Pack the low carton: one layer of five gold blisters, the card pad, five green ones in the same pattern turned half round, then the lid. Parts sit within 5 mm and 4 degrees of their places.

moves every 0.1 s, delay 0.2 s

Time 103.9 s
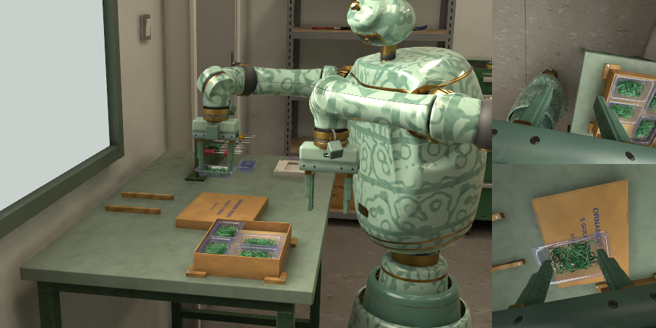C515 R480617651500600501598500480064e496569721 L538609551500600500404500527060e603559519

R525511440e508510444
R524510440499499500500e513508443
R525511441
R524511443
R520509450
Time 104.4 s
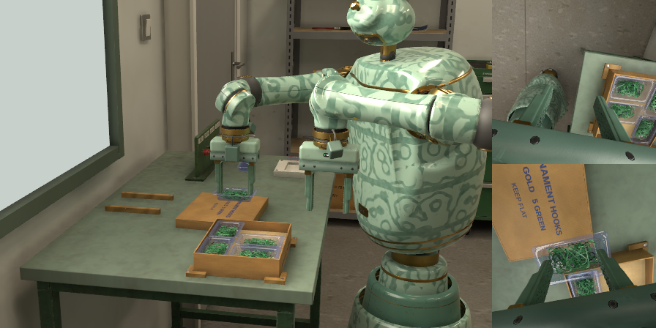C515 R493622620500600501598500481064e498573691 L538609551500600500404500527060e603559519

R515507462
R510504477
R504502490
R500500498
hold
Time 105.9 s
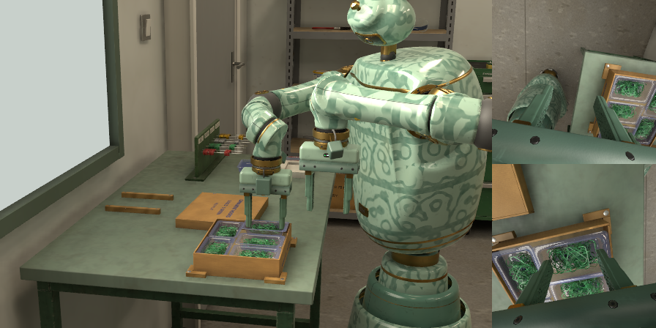C515 R509635596500600500598500481064e510580669 L538609551500600500404500527060e603559519

hold
hold
hold
R500499500500500500496 L500499500500500500460
L500499500500500500460
L501500500500500500466
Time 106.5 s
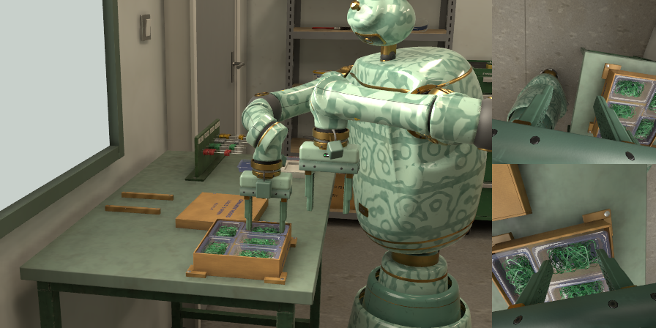C515 R509636596500600500598500481063e510581669 L538609551500600500404500527059e603559519

hold
R500498502
R499489507 L500499501
R497481516 L499499502
R494485535e480498534 L492502509
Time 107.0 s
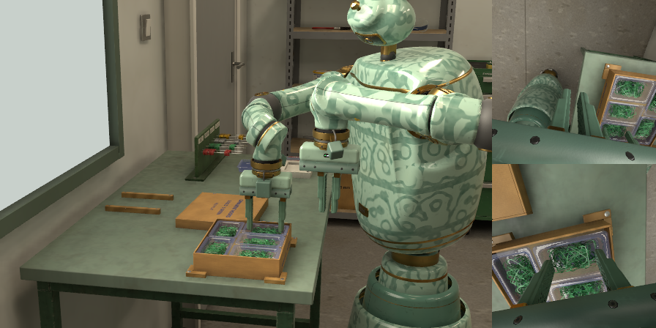C515 R509635597500600500598500481060e510580669 L539609551500600500404500527012e603559519

R490494552500501500500 L483505519
R487499562 L472508530
R486500565 L465511538
R488500565500501499500 L462513542
R488501565e492503563 L460513544500499501500e442490522
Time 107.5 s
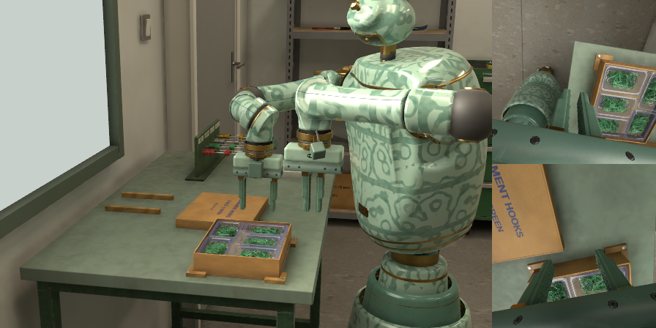C515 R504630619499600499598500480060e500579688 L530612560500600500404500527012e593555520

R488500564501501499500e497502563 L459513545
R488500565e503500562 L459513544501499501500
R488500565501501500500 L460513544
R488500564501502500500 L460512544
R488501563 L459512544500499501500
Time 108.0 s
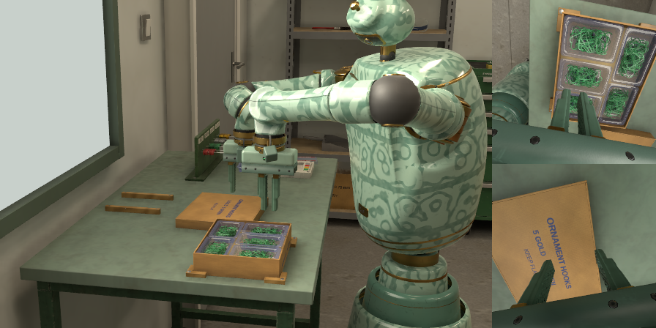C515 R497630652500600499598500479060e496580722 L509619582500600500403501525012e563551532

R488503558 L459513544
R492509543 L459513544
R496514525 L460513543
R498511510 L461513541501499501500
R499505503 L464514538
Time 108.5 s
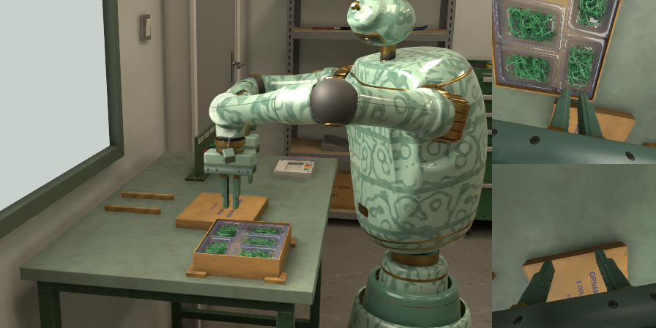C515 R492632680500600499597500477060e505578750 L488626605501600500403501525012e539556553

L474517527
R501499500500501500500 L486518515
L494512505
hold
hold
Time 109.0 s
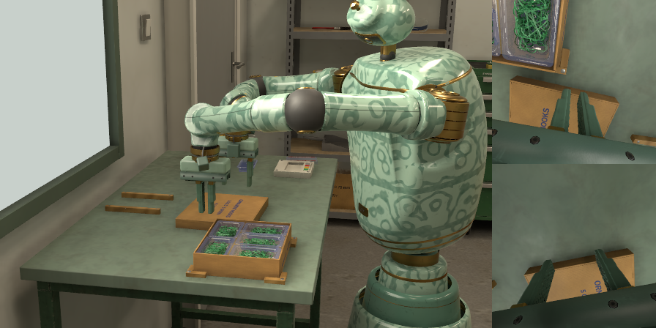C515 R491635681500600500597500477060e506580752 L474635620501600500403500524012e528564575

hold
R497509499500500500494 L497508497
R494518498 L494517495
R495520498 L496520497499500500500
R497516497500500500500 L499516502
R499509494 L502509506
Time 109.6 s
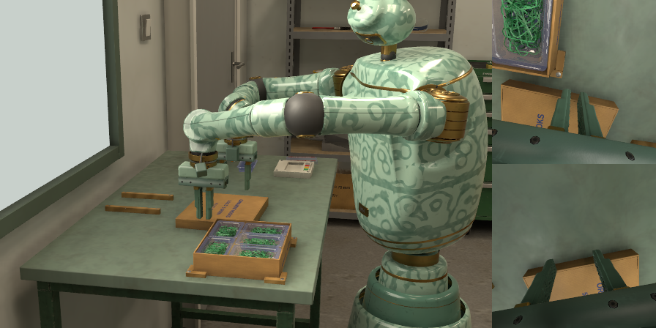C515 R490638681500600500597500477054e506581751 L473639619500600500403500524012e528567575

R499503493 L502504507
R500500495 L502500505
R500500496
hold
hold
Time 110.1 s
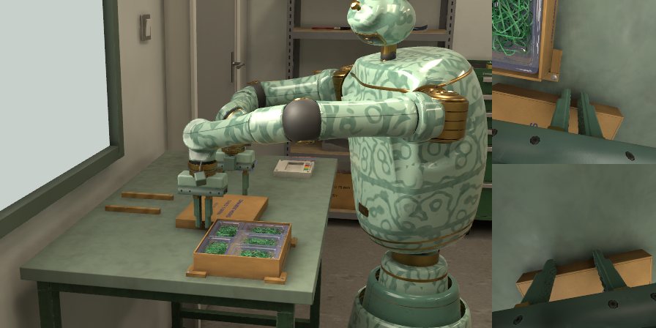C515 R489643679500600500597500476054e505584749 L472643620500600499403500524012e528569577

R500490497 L502491504
R500479496 L502480503
R500468491 L503468498
R502464484 L505464491
R504471471 L507472477
